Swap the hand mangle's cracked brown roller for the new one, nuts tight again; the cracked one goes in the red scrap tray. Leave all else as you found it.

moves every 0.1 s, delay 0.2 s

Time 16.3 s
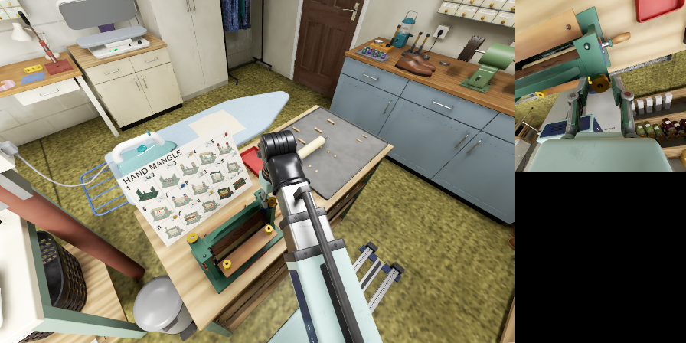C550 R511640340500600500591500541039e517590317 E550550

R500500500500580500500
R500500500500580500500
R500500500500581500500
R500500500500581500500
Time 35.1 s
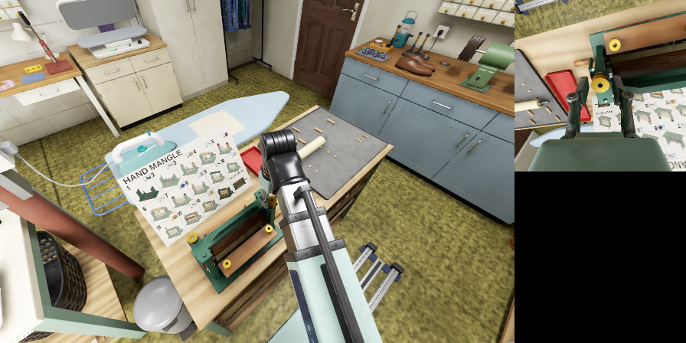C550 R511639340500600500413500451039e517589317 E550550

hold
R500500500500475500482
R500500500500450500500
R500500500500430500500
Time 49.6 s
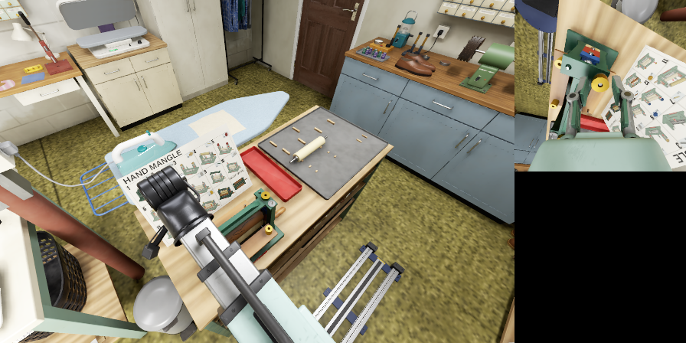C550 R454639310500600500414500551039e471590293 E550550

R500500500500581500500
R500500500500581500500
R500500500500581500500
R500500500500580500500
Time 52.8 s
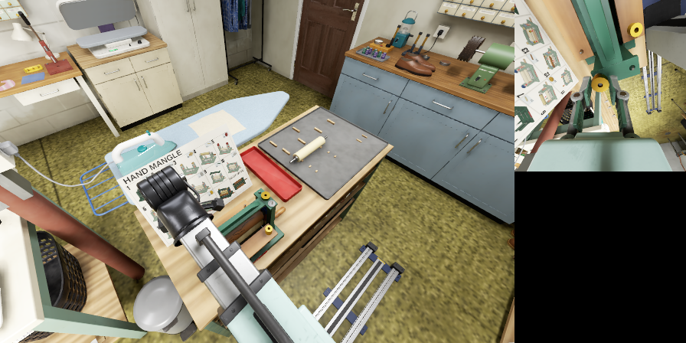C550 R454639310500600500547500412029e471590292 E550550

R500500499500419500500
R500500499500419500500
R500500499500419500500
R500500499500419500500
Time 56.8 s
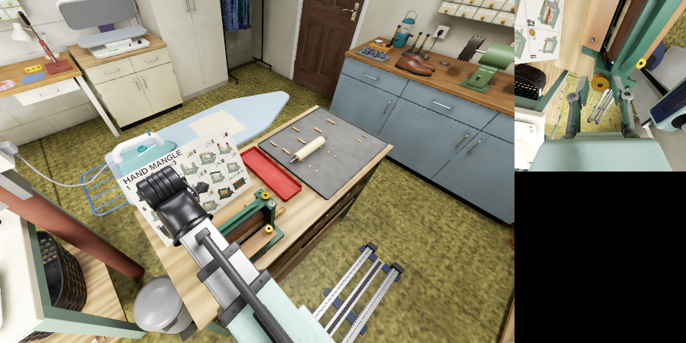C550 R454639310500600500586500449039e471590292 E550550

R500500500501581500500
R500500500501581500500
R500500500500577501500
R500500500500556501500
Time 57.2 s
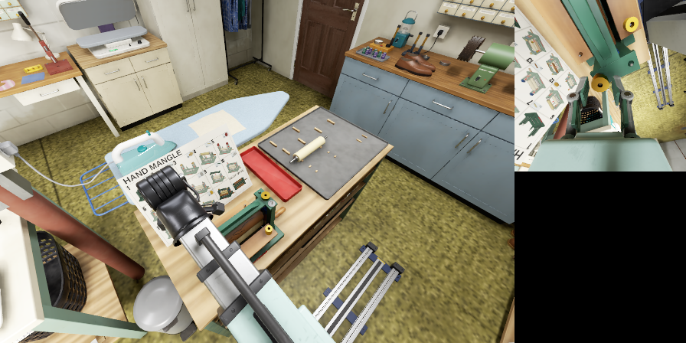C550 R454639310500600500524500403039e470590292 E550550

hold
hold
hold
hold
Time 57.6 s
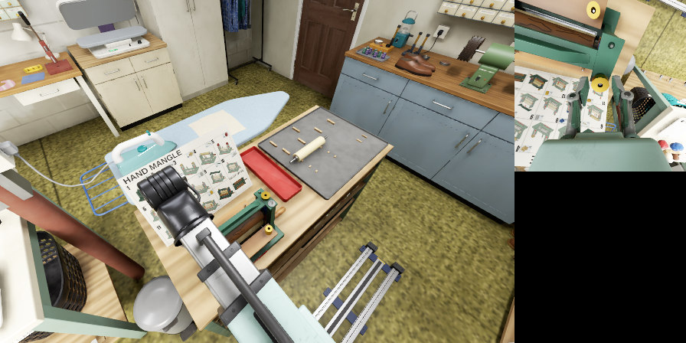C550 R454639310500600500449500414039e471590292 E550550

hold
R500500500500475499482
R500500500500450499500
R500500500500430500500
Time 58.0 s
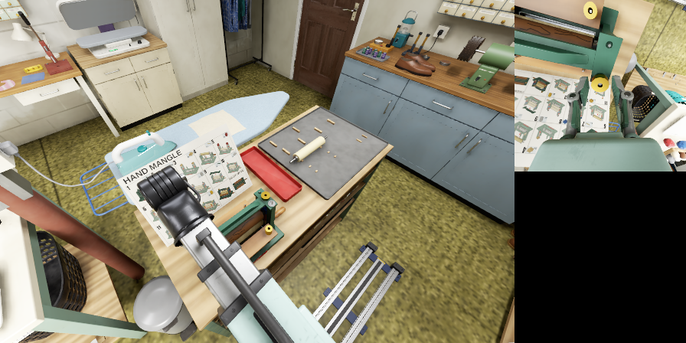C550 R454639310500600500445500417039e471590292 E550550

R500500500500422500500
R500500500500420500500
R500500500500419500500
R500500500499419500500
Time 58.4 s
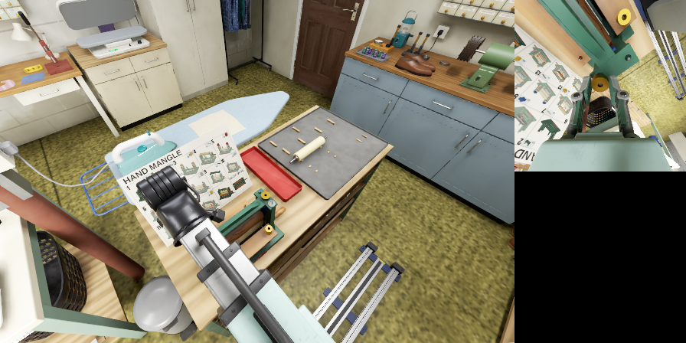C550 R454639310500600500504500400029e471589292 E550550

R500500500499419500500
R500500500499419500500
R500500500500419500500
R500500499500419499500
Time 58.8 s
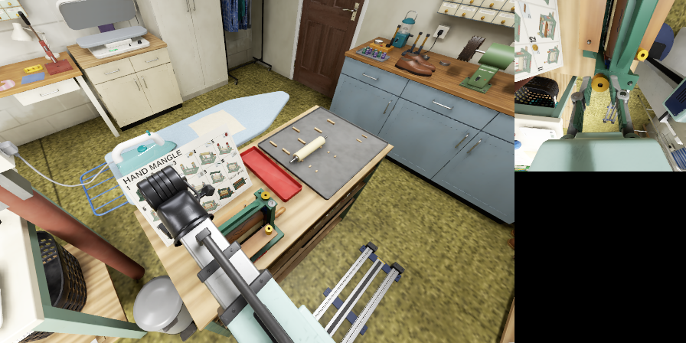C550 R454639310500600500587500450029e471589292 E550550

R500500499500419499500
R500500500500419499500
R500500500500420500500
R500500500500420499500
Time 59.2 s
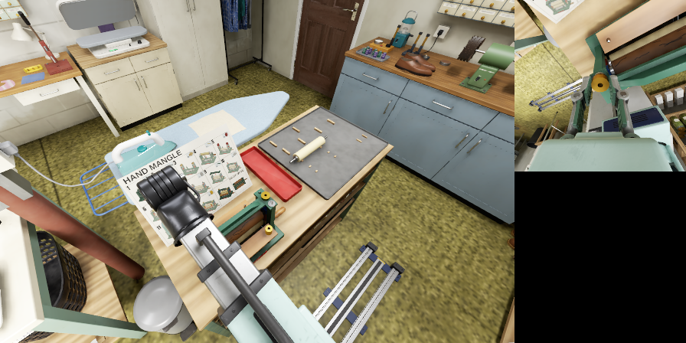C550 R454639310500600500596500527029e471589292 E550550

R500500500500419499500
R500500500500419499500
R500500500500419500500
R500500500500419500500
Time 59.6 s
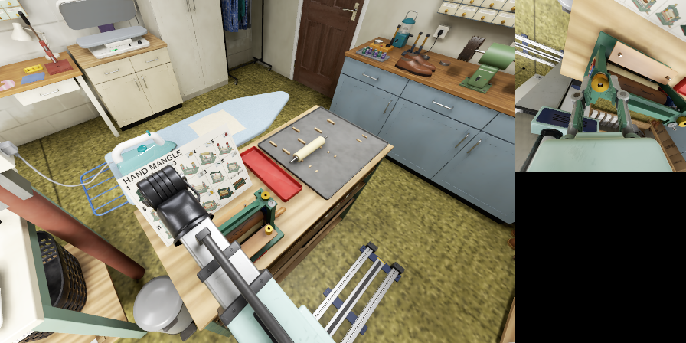C550 R454639310500600500540500592029e471589292 E550550

R500500500500419500500
R500500500500419500500
R500500500500419500500
R500500500500419500500
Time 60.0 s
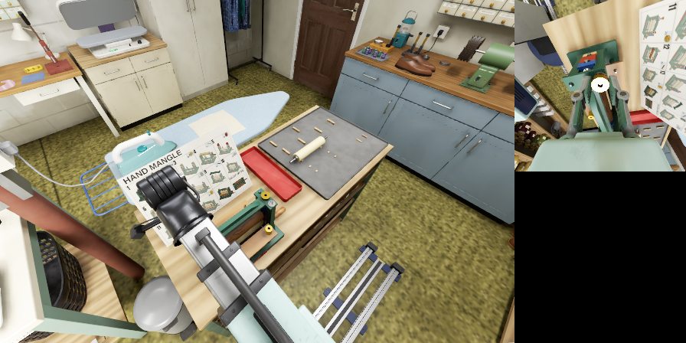C550 R454639310500600500443500582029e471589293 E550550

R500500500500419500500
R500500500500419500500
R500500500500428500510
R500500500500469500500
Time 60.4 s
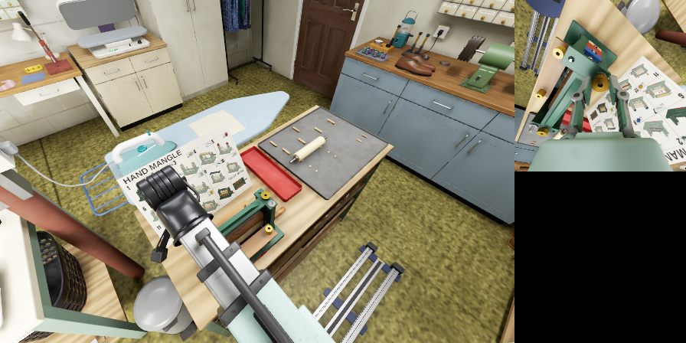C550 R454639310500600500400500506029e471589292 E550550

R500500500500518500500
R500500500500556500500
R500500500500574500500
R500500500500579500500
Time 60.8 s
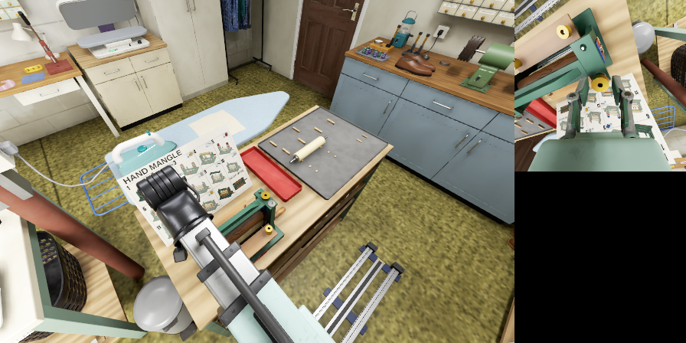C550 R454639310500600500405500470039e471589292 E550550

R500500500500580500500
R500500500500581500500
R500500500500581500500
R500500500500581500500
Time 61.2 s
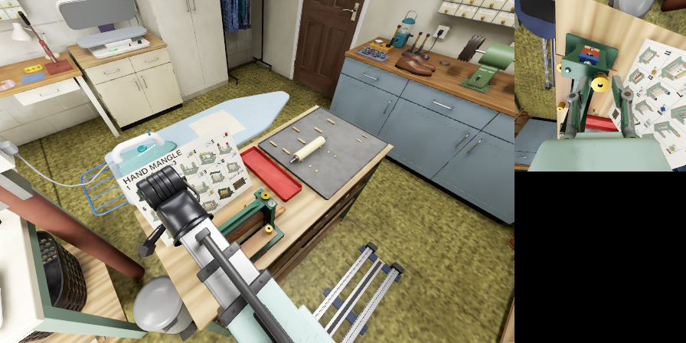C550 R454639310500600500420500560039e471589292 E550550

R500500500500581500500
R500500500500581500500
R500500500500581500500
R500500500500580500500
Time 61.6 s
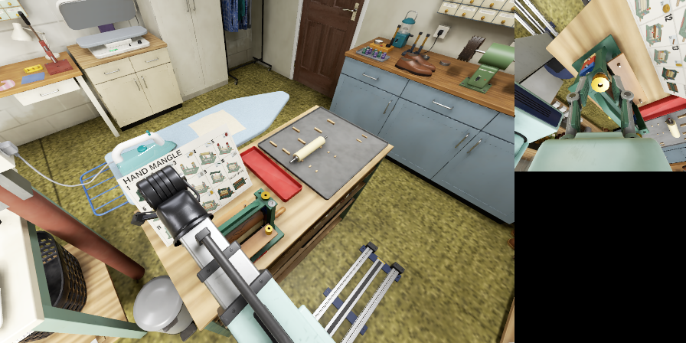C550 R454639310500600500498500600039e471589292 E550550

R500500500500580500500
R500500500500580500500
R500500500500581500500
R500500500500581500500
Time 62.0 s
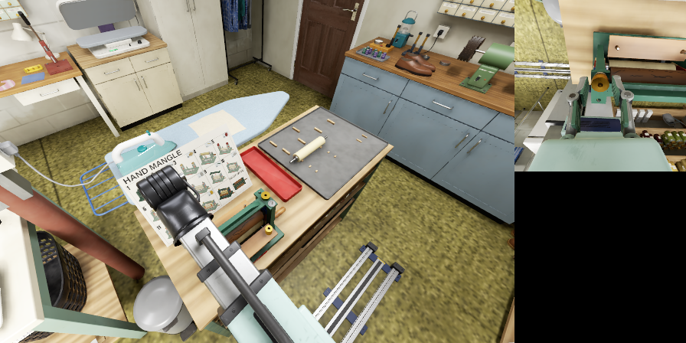C550 R454639310500600500577500564039e471589292 E550550

R500500500500581500500
R500500500500581500500
R500500500500581500500
R500500500500581500500
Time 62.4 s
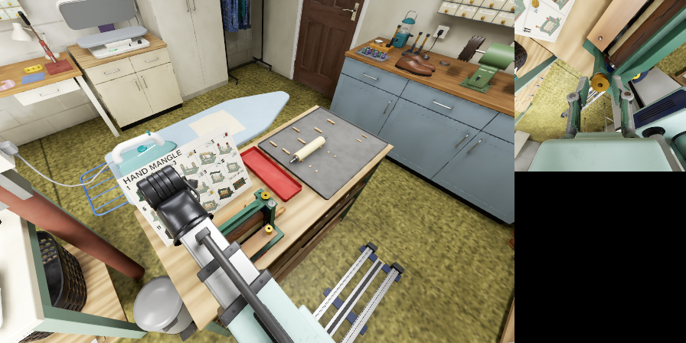C550 R454639310500600500600500491039e471589293 E550550

R500500500501581500500
R500500500501581500500
R500500500500580500500
R500500500500580500500
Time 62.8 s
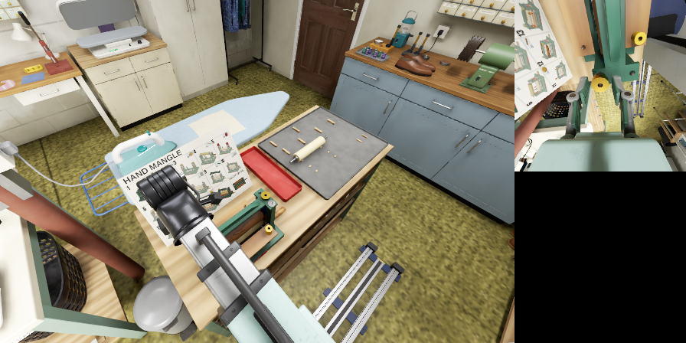C550 R454639310500600500545500411039e471589293 E550550

R500500500500576500500
R500500500500556500500
R500500499500532500500
hold
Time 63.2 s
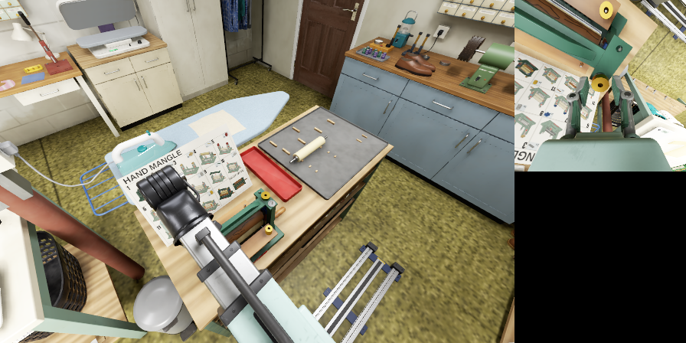C550 R454639310500600500469500405039e471589292 E550550

hold
R500500500
hold
R500500501500486500482
